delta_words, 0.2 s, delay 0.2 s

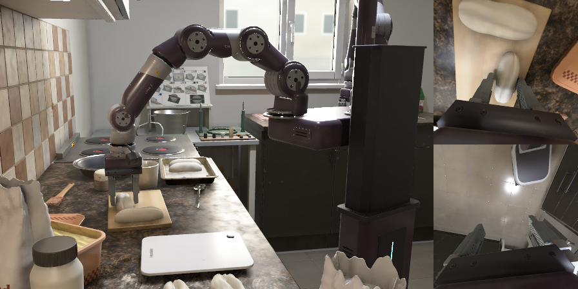R 543 235 1688, 1 100 2, -84 1 -53, 94. L -249 371 1087, 0 100 0, -96 0 -28, 50. Base. Camera 407, 0 20 98, 100 0 0

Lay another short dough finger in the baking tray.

R right 0 L right 1 down 8 tipaway 0 B500500500
